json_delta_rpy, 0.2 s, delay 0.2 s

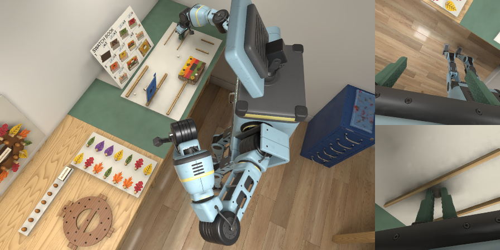R 448 -698 826, 14 -10 -99, 50 87 -1, 15. L 283 320 1229, 0 0 -100, 0 -100 0, 110. Base. Camera 260 647 2120, 2 -46 -89, -98 -16 6

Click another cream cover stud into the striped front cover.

{"right": {"position": {"x": -3.9, "y": 21.4, "z": 16.9}, "rotation": {"roll": 0.2, "pitch": 0.4, "yaw": 6.2}, "grip": 0.00}}
